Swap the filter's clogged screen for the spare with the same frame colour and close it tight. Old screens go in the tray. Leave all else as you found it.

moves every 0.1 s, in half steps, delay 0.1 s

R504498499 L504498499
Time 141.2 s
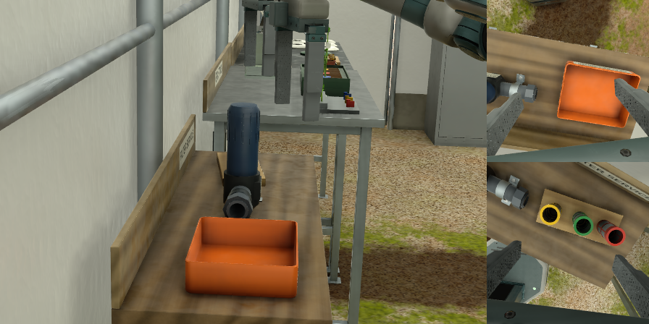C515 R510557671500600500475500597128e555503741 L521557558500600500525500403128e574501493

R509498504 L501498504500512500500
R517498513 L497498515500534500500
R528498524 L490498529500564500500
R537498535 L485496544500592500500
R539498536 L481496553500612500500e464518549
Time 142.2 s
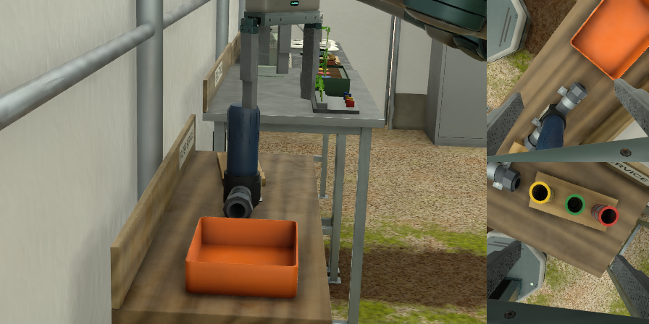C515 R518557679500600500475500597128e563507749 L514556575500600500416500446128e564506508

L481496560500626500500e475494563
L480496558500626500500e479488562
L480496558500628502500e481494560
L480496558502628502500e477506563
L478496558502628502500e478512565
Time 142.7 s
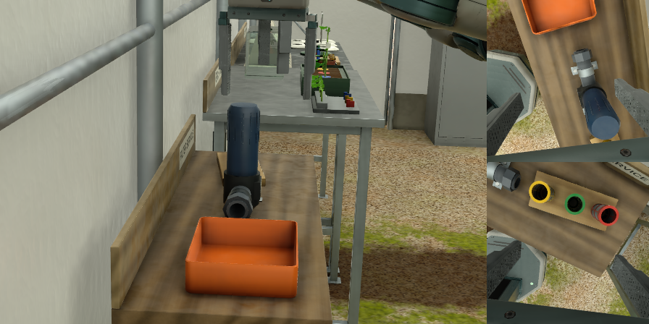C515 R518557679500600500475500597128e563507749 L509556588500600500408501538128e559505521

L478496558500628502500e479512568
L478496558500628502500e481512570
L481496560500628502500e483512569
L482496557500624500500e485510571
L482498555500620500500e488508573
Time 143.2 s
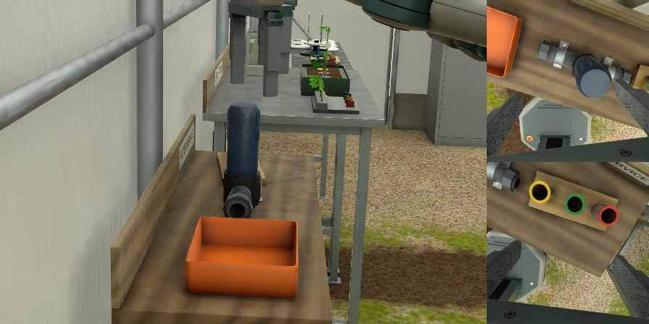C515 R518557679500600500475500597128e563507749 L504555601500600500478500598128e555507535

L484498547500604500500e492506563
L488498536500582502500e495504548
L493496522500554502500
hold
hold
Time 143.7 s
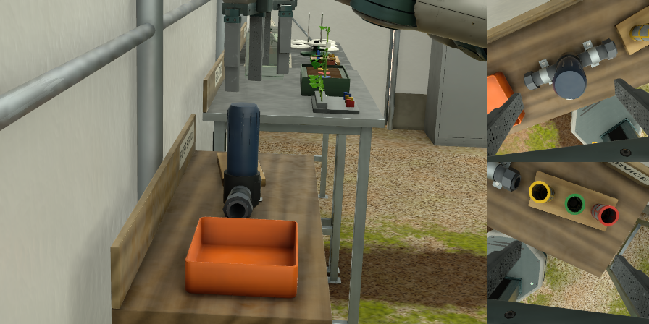C515 R518557679500600500475500597128e563507749 L501555609500600500535500594128e554508545

hold
hold
R502498500
hold
R504496499 L507496496
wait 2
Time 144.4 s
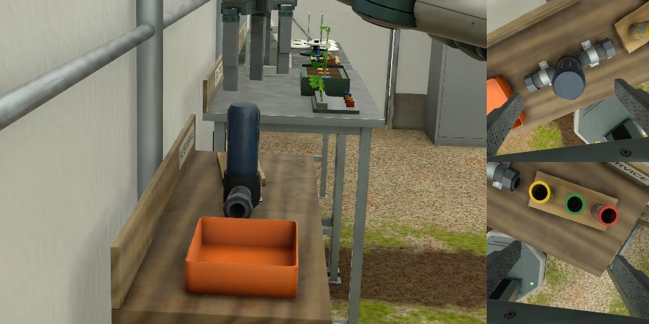C515 R518557679500600500475500597128e563507749 L502555609500600500535500594128e554507544

hold
hold
L502514500500504500460
L502534502500510500460
L502562502500516500473
L502578500500520500500
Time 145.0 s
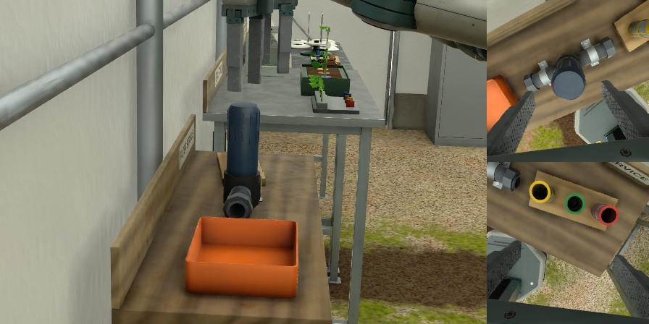C515 R518557679500600500475500597128e563507749 L502558609500600499538500593081e553511544

L502588500502522500500
L504586499502520500500e493552489
L504570499500518502500
L503552497500512502500
R504496499 L502526500500508502500
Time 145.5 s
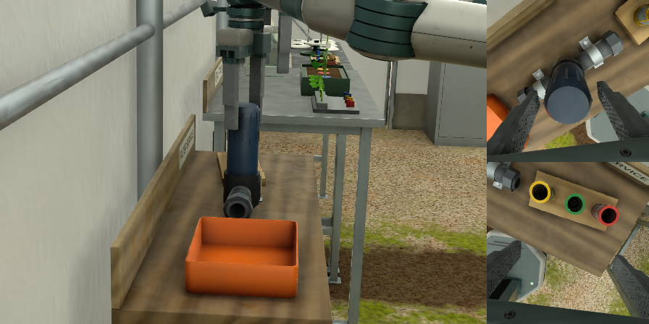C515 R518557679500600500475500597128e563507749 L502576609500600500551500586081e552521541

L502512498
hold
hold
hold
L504498499500480500460
L504498499500458500460
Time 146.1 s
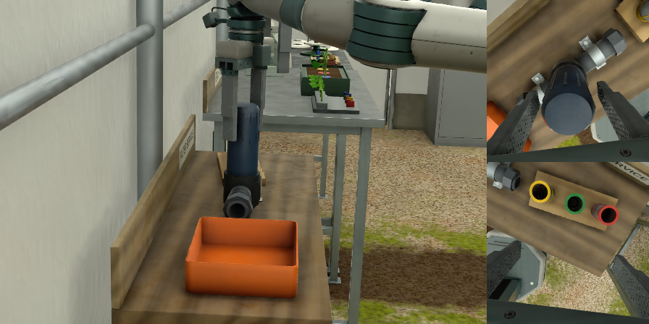C515 R518557679500600500475500597128e563507749 L501579609500600500553500585081e552522541

L504498499500420500460
L502496500500390500490e500496508
L502496500500370500490
L502496500500362500490
L502496500500362500500e501500504
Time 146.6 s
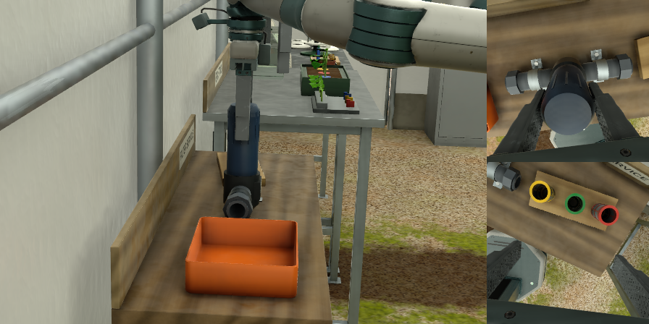C515 R518557679500600500475500597128e563507749 L502578609500600500487500599058e552521541

L502496500500362500500
L502496500500362500500e502494502
L502496500500360500500
L502496500500360500500
L502496500500362500500e502496502
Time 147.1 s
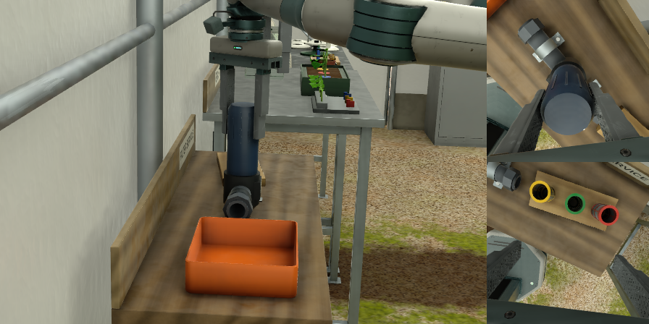C515 R518557679500600500475500597128e563506749 L502578609500600500408500539059e552521541

L502496500500362500500
L502496500500362500500
L502496500500362500500e501496504
L502496500500362500500
L502496500500362500500e501488506
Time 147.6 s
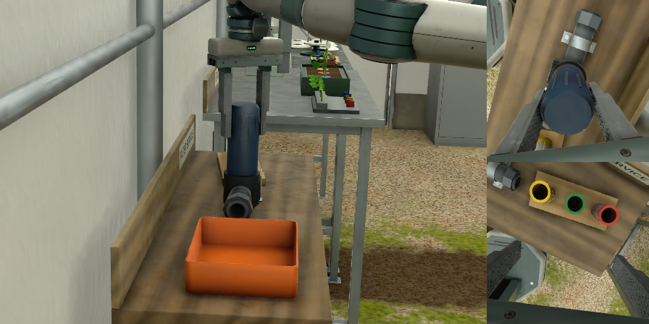C515 R518557679500600500475500597128e563506749 L502578609500600500420500441059e552519541

L502496500500362500500
L502496500500362500500
L502496500500360500500
L502496500500360500500e501494504
L502496500500362500500
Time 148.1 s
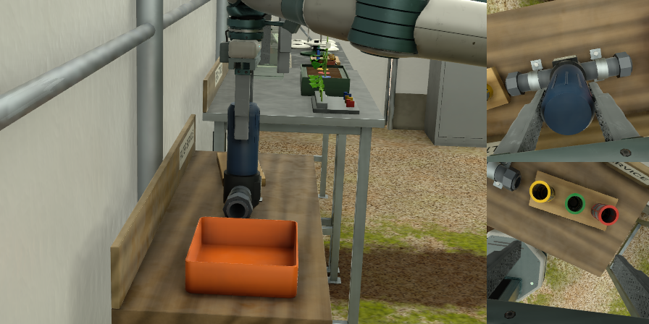C515 R518557679500600500475500597128e563507749 L502578609500600500511500401059e552518541

L502496500500362500500
L502496500500362500500e501490506
L504496499500362500500
L504496499500364500500
L504496499500374500500e501490506
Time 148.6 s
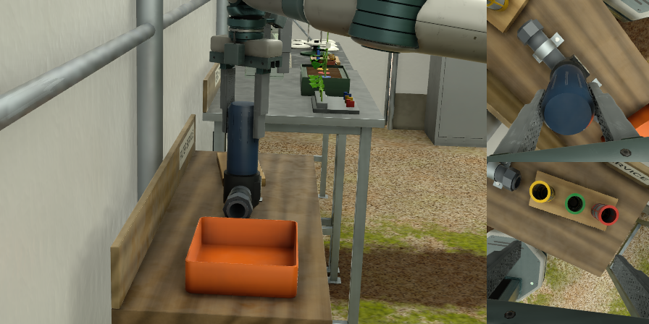C515 R518557679500600500475500597128e563507749 L502578609500600500591500458059e553516540

L504496499500390500500
L502496500500428500500
L502498500500464500500
hold
hold
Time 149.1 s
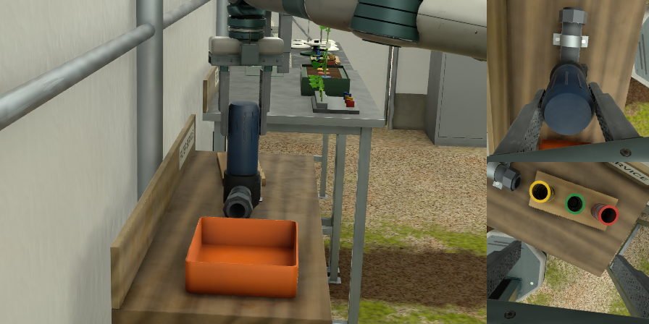C515 R518557679500600500475500597128e563507749 L502578609500600500598500518059e553514541

hold
L503498497500520500514
L503498497500546500500
L503498497500584500500
L503498497500612500500e497506507
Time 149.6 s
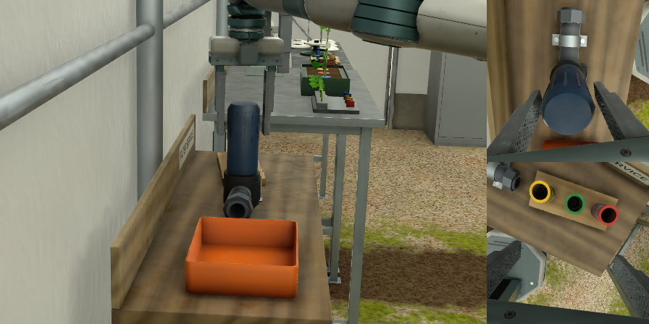C515 R518557679500600500475500597128e563507749 L502578609500600500600500503073e553515540

L503498497500630500500
L502496498500636500500
L502498500500638500500
L502498500500638500500e498510509
L504498499500638500500
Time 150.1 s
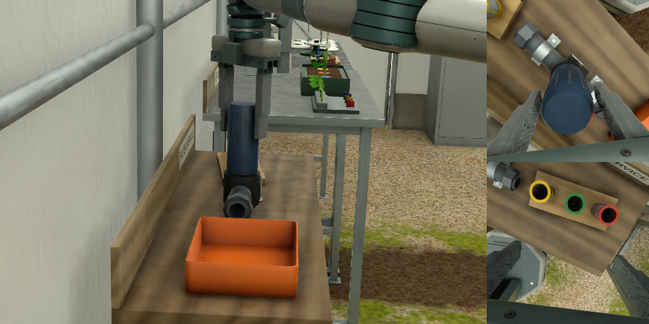C515 R518557679500600500475500597128e563507749 L501578609500600500559500419073e552517541

L503498497500638500500
L504498499500638500500
L503498497500638500500e497510507
L502498500500638500500
L502498500500638502500
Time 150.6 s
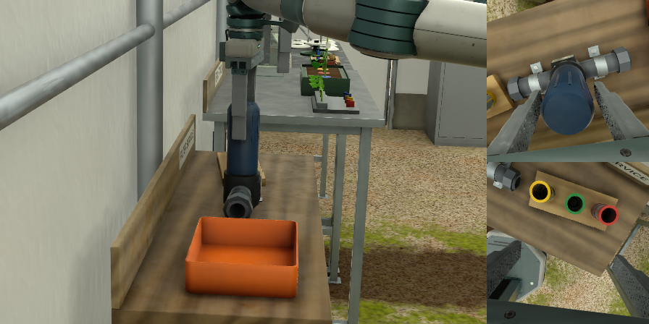C515 R518557679500600500475500597128e563507749 L502578609501600500460500408073e552519541

L504498499500638502500e499504504
L503498497500638502500
L503496497500638500500
L502496498500638500500
L502498500500638500500e498506509
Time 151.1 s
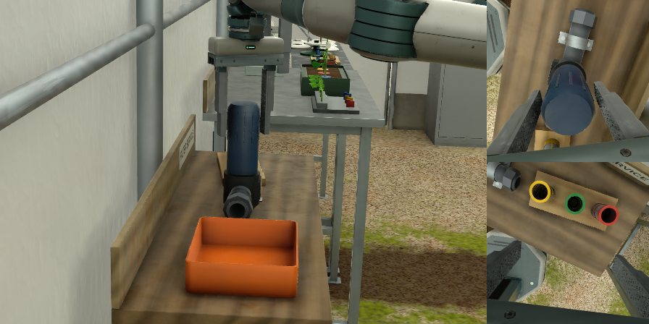C515 R518557679500600500475500597128e563507749 L502578609500600500401500488073e552520541

L502500500500638500500
L504498499500640500500
L504498499500638502500e497506507
L503498497500632502500
L502498498500620502500
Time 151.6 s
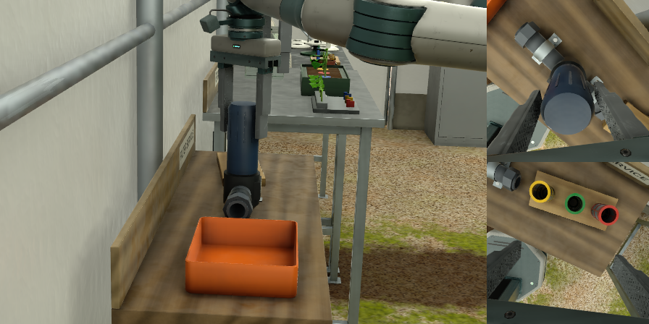C515 R518557679500600500475500597128e563507749 L502578609500600500439500579073e552521541

L502498498500582500500
hold
L504498499500512500500
hold
hold
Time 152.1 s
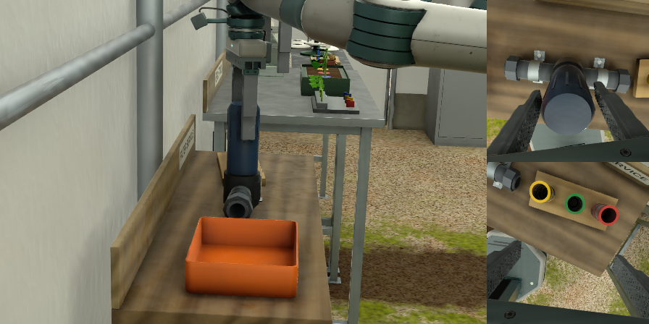C515 R518557679500600500475500597128e563507749 L502578609500600500481500598073e552522541

L502498498500478500460
L502498498500452500460e499496506
L502498498500416500460
L502498498500388500490
L502498498500370500490e501494504
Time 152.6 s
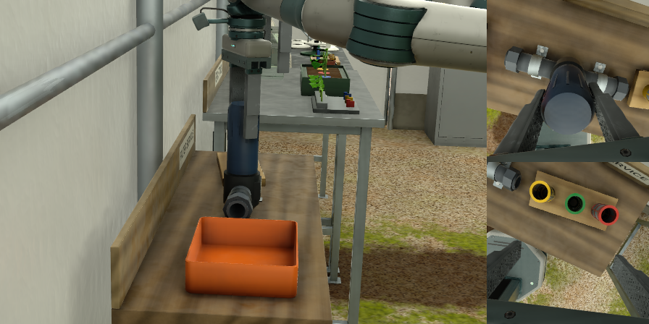C515 R518557679500600500475500597128e563507749 L502578609500600500451500587058e552521541

L502498498500364500490
L503498497500362500500
L503498497500362500500
L503498497500360500500e501492504
L503498497500360500500
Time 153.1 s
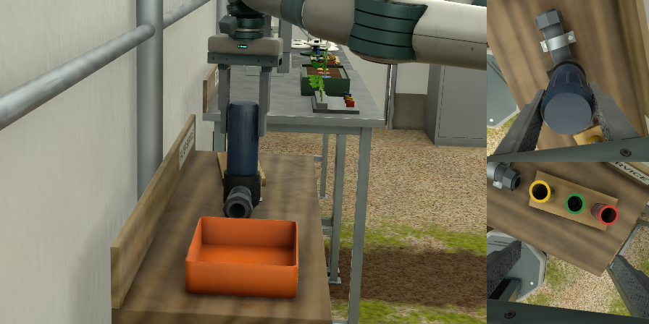C515 R518557679500600500475500597128e563507749 L502578609500600500400500504059e552520541

L503498497500362500500
L503498497500362500500
L503498497500362500500
L503498497500362500500e499492506
L503498497500362500500
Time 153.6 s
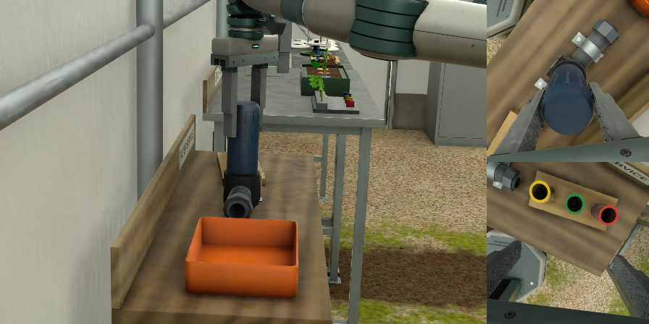C515 R518557679500600500475500597128e563507749 L502578609500600500446500416059e552519541

L503498497500362500500
L503498497500362500500
L503498497500362500500e499494506
L503498497500360500500
L503498497500360500500
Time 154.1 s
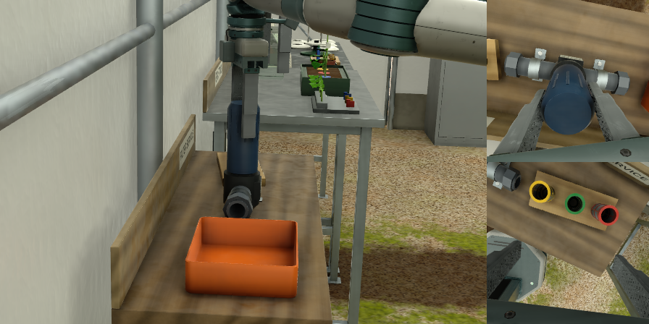C515 R518557679500600500475500597128e563507749 L502577609500600500545500411059e553517540

L503498497500362500500e500490508
L504498499500364500500
L504498499500368500500
L504498499500380500500
L504498499500418500500
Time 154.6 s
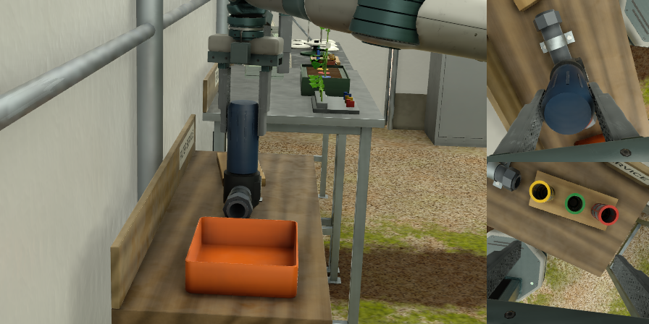C515 R518557679500600500475500597128e563507749 L502577609500600500600500492059e553515540

L503498497500458500500
hold
hold
hold
L504498499500522500514e498500509
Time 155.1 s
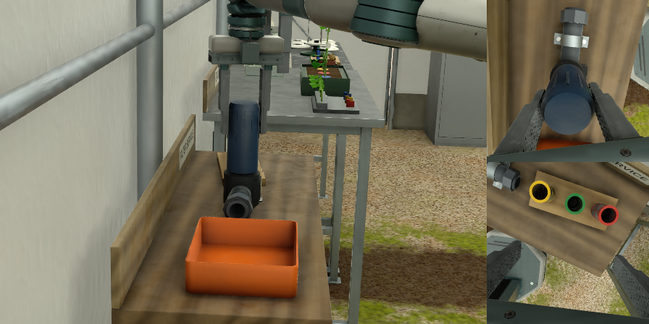C515 R518557679500600500475500597128e563507749 L502577609500600500598500518059e553515540

L504498499500546500500
L502498500500584500500
L502498500500612500500e497512507
L502498500500630500500
L502498498500636500500e497510507
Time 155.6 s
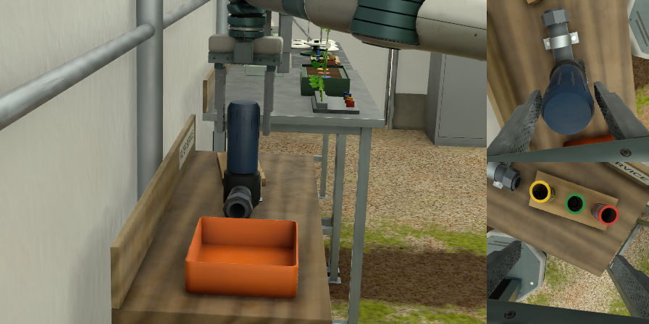C515 R518557679500600500475500597128e563507749 L502577609500600500595500468073e553516541

L503498497500638500500
L503498497500638500500
L504498499500638500500e498506509
L502498500500638500500
L502498500500638500500
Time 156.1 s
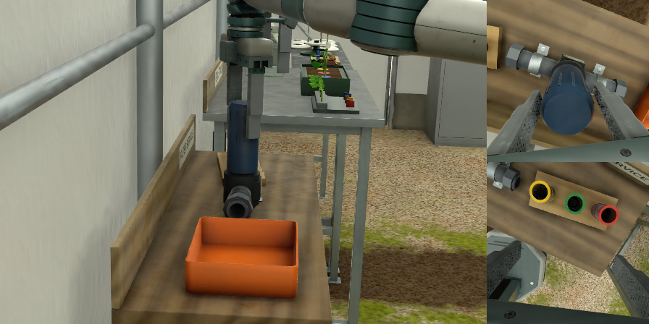C515 R518557679500600500475500597128e563507749 L502577609500600500521500402073e552517541

L502496500500638500500
L503498497500638500500e499508504
L503498497500638500500
L503498497500638500500
L504498499500638500500
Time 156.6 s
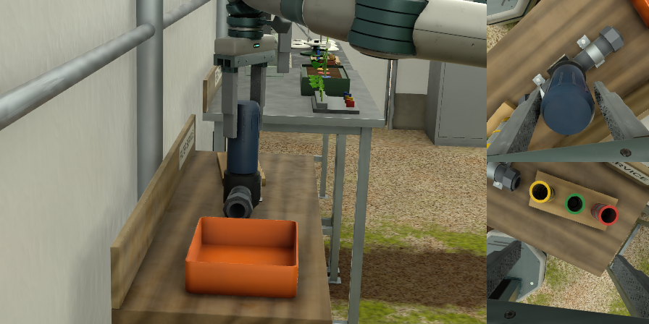C515 R518557679500600500475500597128e563507749 L502577609500600500427500432073e552519541

L502498500500638502500e497506507
L502498500500640502500
L502498498500640500500
L503498497500638500500e499504504
L504498499500638500500
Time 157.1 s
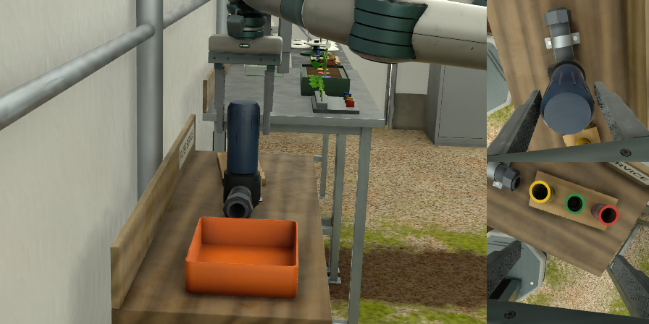C515 R518557679500600500475500597128e563507749 L501577609500600500404500529073e552520541

L504498499500636500500
L504498499500632500500
L502498498500620500500e499504506
L502498498500584500500
hold
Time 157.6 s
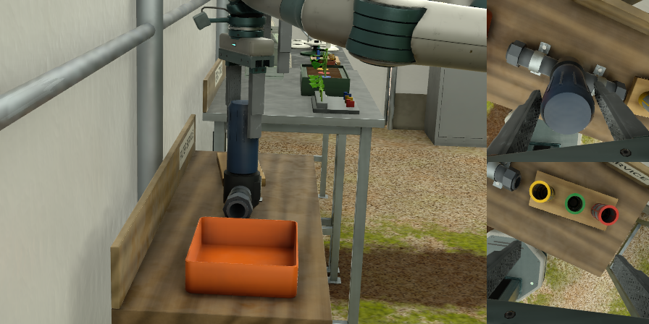C515 R518557679500600500475500597128e563507749 L502577609500600500470500596073e552521541

hold
hold
hold
L504498499502478500460
L504498499502454500460
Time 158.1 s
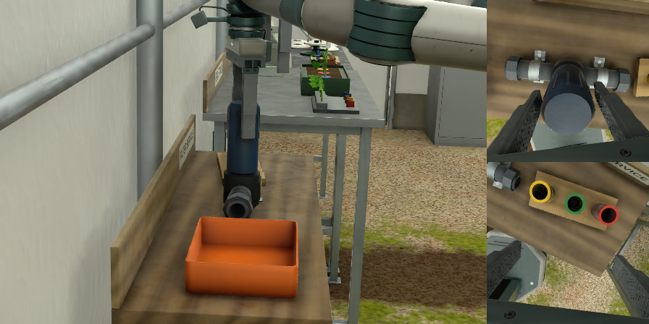C515 R518557679500600500475500597128e563507749 L502577609500600499481501598073e552521541

L502498498500416500460
L502498500500388502490e500496502
L502498500500370502490
L502498500500364500490
L502498498500362500500e501496504
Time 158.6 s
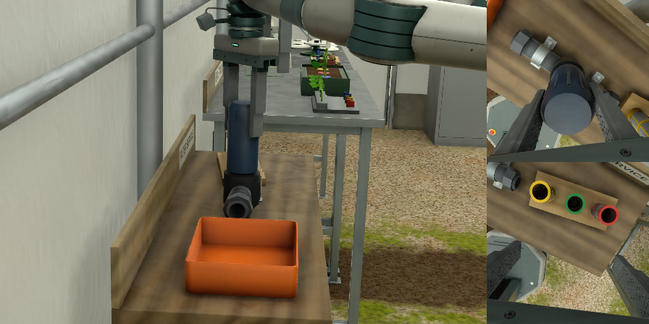C515 R518557679500600500475500597128e563506749 L502577609500600500421500562058e552520541

L502498498500362500500
L502498498500360500500
L502498498500360500500
L502498498500362500500e501492504
L502498498500362500500
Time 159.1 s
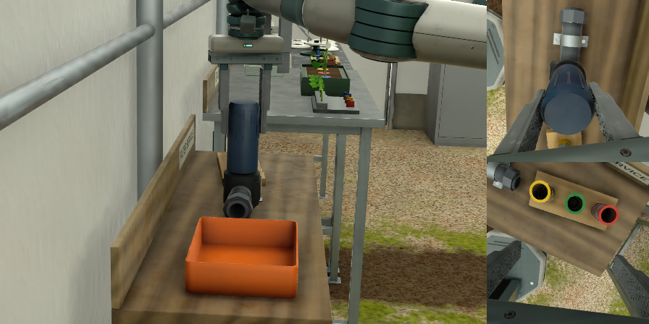C515 R518557679500600500475500597128e563507749 L502577609500600500407500463058e552519541

L502498498500362500500
L502498498500362500500
L502498498500362500500e499494506
L503498497500362500500
L503498497500360500500
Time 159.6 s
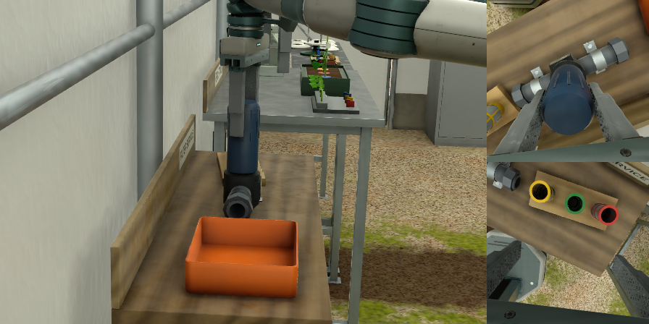C515 R518557679500600500475500597128e563507749 L502577609500600500484500401058e552517541

L503498497500360500500e499492506
L503498497500362500500
L503498497500362500500
L502498498500362500500e500492508
L502498498500362500500
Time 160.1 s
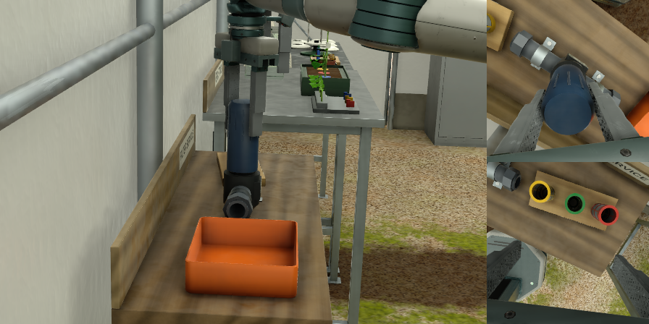C515 R518557679500600500475500597128e563507749 L502577609500600500577500436058e553516540

L503498497500366500500
L503498497500378500500e500492508
L503498497500416500500
hold
hold
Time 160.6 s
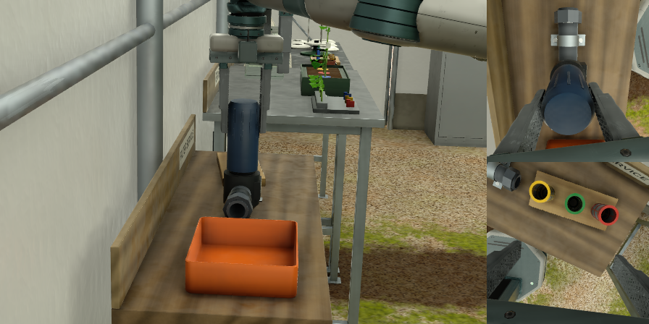C515 R518557679500600500475500597128e563507749 L502577609500600500599500516058e553514541

hold
hold
L502498500500522500514
L502498500500548500500
L502498500500584500500
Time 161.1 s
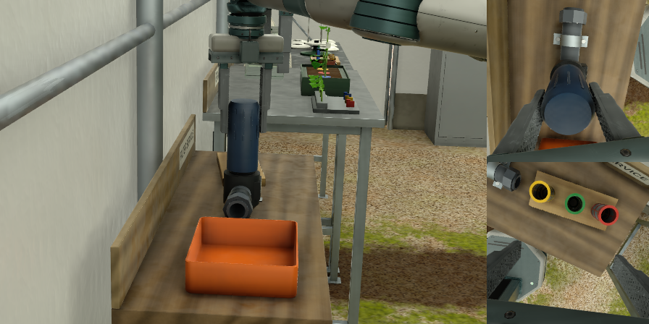C515 R518557679500600500475500597128e563507749 L501577609500600500600500508072e553514541

L504498499500612500500e497510507
L504498499500630500500
L504498499500638500500
L504498499500638500500e497510507
L503498497500638500500
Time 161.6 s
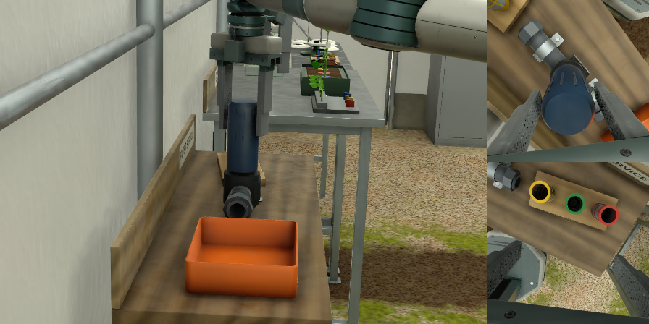C515 R518557679500600500475500597128e563507749 L502577609500600500566500425072e553516541

L502496498500638500500
L502498498500638500500
L502498500500638500500e498508509
L504500499500638500500
L504498499500638500500
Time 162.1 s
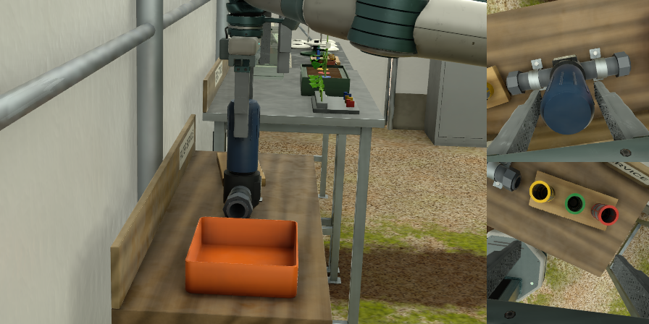C515 R518557679500600500475500597128e563507749 L501577609500600500470500405072e552518541

L504498499500638500500
L502498500500638500500e499506506
L502498498500638502500
L502498498500638502500
L503498497500638500500
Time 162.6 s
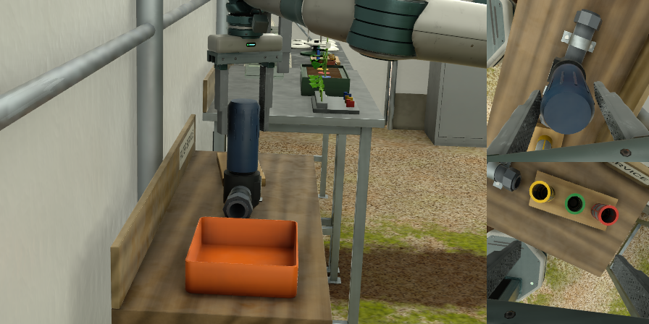C515 R518557679500600500475500597128e563506749 L501577609500600500403500478072e552519541

L504498499500638500500e499504506
L504498499500638500500
L504498499500638502500
L503498497500638500500
L502498498500634500500e499504506
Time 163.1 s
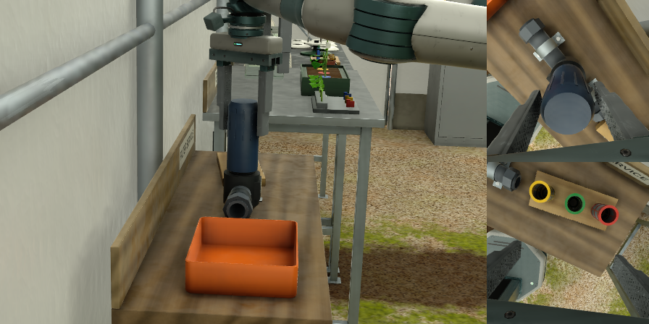C515 R518557679500600500475500597128e563507749 L502577609500600500431500573072e552521541

L502498498500622500500
L502498500500584500500
L504498499500544500500
hold
hold
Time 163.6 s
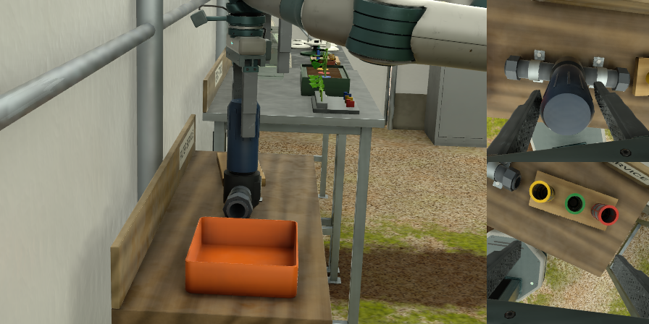C515 R518557679500600500475500597128e563507749 L502577609500600500482501598072e552521541

hold
L502496498500476502460
L502496498500450502460
L502494498500414502460e500498502
L502494500500388500490
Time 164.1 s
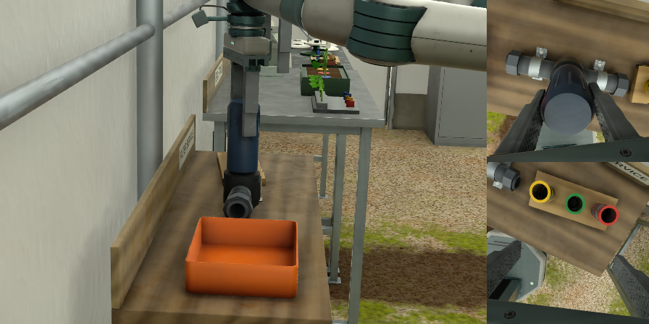C515 R518557679500600500475500597128e563507749 L502577609500600500459500591058e552521541

L502492500500370500490e503490503
L502492500500364500490e503490503
L502492500500362500500e501490506
L502490500500362500500e501492506
L502490500500362500500
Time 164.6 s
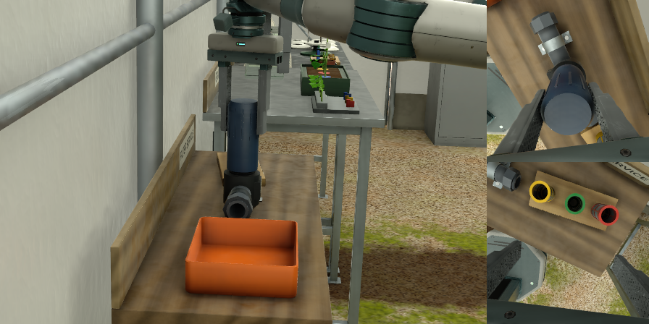C515 R518557679500600500475500597128e563507749 L502577609500600500401500515058e552519541

L502490500500362500500
L502490500500362500500
L502490500500360500500e501490506
L502490500500360500500e501488506
L502490500500362500500e501486506
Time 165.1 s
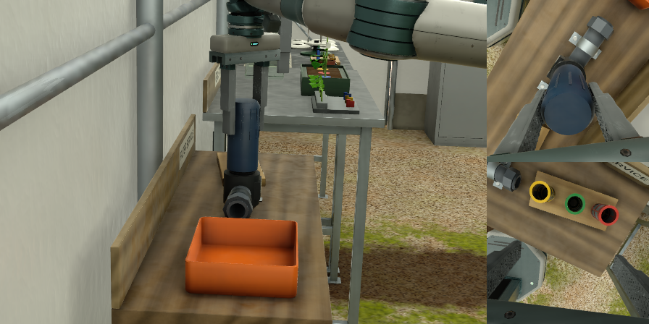C515 R518557679500600500475500597128e563507749 L502576609500600500437500422058e552518541

L502490500500362500500e500490508
L502490500500362500500e500492508
L502490500500362500500e500488510
L502490500500362500500
L502490500500362500500
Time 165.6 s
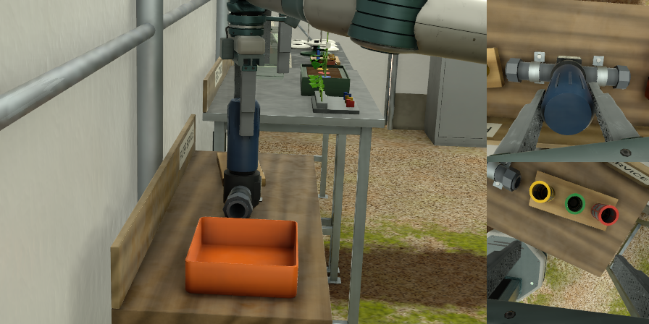C515 R518557679500600500475500597128e563507749 L502576609500600500535500406058e553516541

L502490500500360500500
L502490500500360500500e500488510
L502490500500362500500e500486510
L502492500500366500500e502486508
L504492499500378500500e500488510
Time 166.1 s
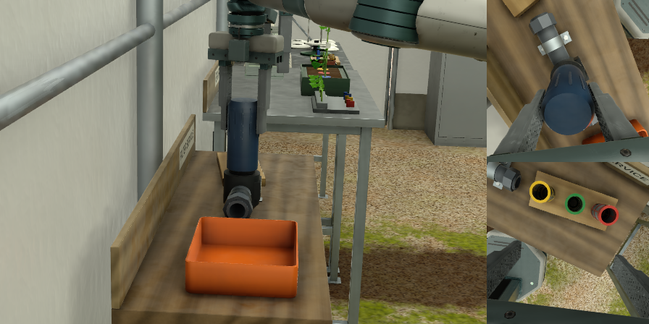C515 R518557679500600500475500597128e563506749 L501576609500600500598500482058e553514541

L504496499500416500500
L503496497500456500500
hold
hold
hold
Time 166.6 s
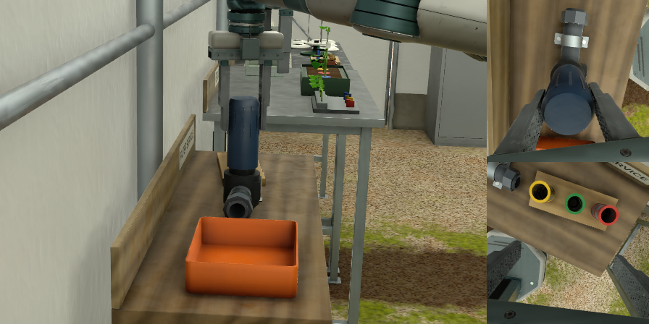C515 R518557679500600500475500597128e563507749 L501575609500600500598500520058e553512541

L504480499
L502458500
L502426500
L504406499
L504394499
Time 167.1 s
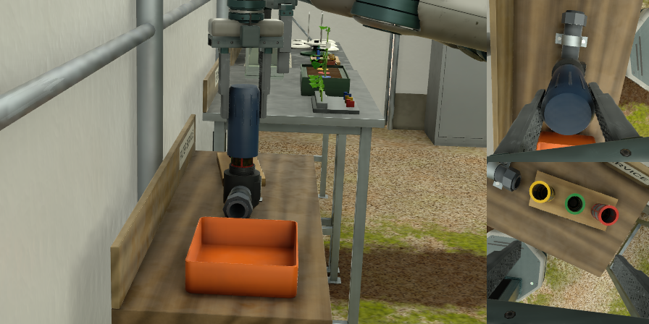C515 R518557679500600500475500597128e563507749 L501565609500600500598500520058e554507542

L503396497
L503412497
L503434497e509464523
L504462499e506478517
Le503488512
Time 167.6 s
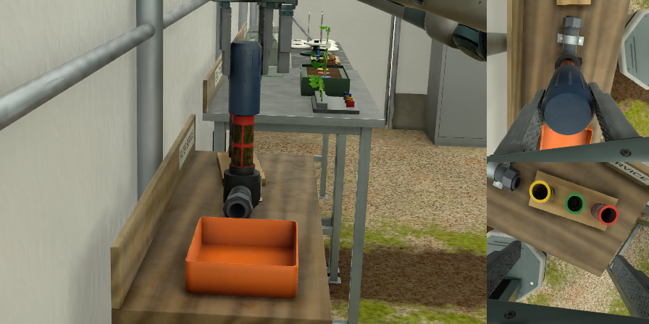C515 R518557679500600500475500597128e563507749 L502548609500600500598500519058e557498546

hold
hold
hold
R498502502500506500460 L514498480500502500500
R495506505500514500460 L526498461500504500500
R488514511500526500460 L542498433500508500500e512496417
